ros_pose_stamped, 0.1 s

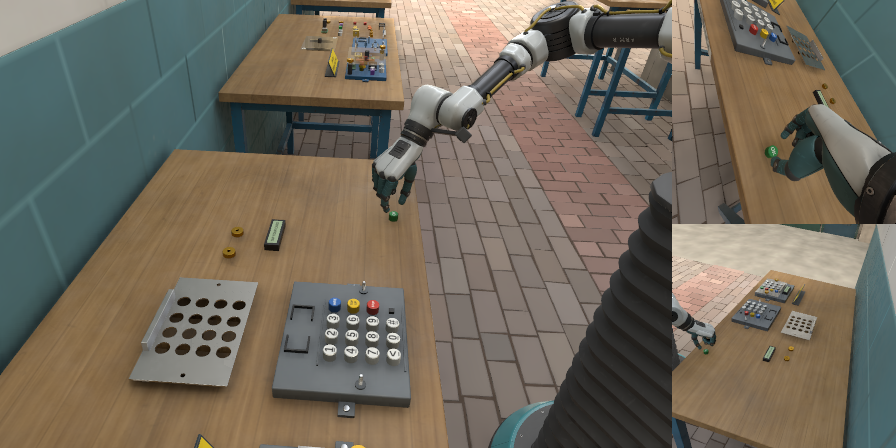R 401 -490 44, 1 0 -100, 97 26 1, 20, tips 15 23 124, 16 71 125, 6 43 74, -10 40 66, -22 39 60. Base. Camera 914 244 608, -37 -73 -58, -90 44 2
pose: {position: {x: 0.4006, y: -0.4904, z: 0.0436}, orientation: {x: 0.609, y: 0.793, z: 0.003, w: 0.001}}
gripper: {position: 0.0195}
thumb: {thumb_x: 0.0149, thumb_y: 0.0227, thumb_z: 0.1241}
index: {index_x: 0.0155, index_y: 0.0711, index_z: 0.1251}
middle: {middle_x: 0.0063, middle_y: 0.0435, middle_z: 0.0740}
ring: {ring_x: -0.0101, ring_y: 0.0402, ring_z: 0.0658}
little: {little_x: -0.0216, little_y: 0.0388, little_z: 0.0597}
base: {forward: 0.0000, left: 0.0000, turn_left: 0.000}

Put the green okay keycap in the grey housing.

pose: {position: {x: 0.3994, y: -0.4932, z: 0.0368}, orientation: {x: 0.609, y: 0.794, z: 0.002, w: 0.002}}
gripper: {position: 0.0189}
thumb: {thumb_x: 0.0150, thumb_y: 0.0228, thumb_z: 0.1241}
index: {index_x: 0.0155, index_y: 0.0711, index_z: 0.1250}
middle: {middle_x: 0.0062, middle_y: 0.0436, middle_z: 0.0742}
ring: {ring_x: -0.0102, ring_y: 0.0403, ring_z: 0.0654}
little: {little_x: -0.0214, little_y: 0.0387, little_z: 0.0598}
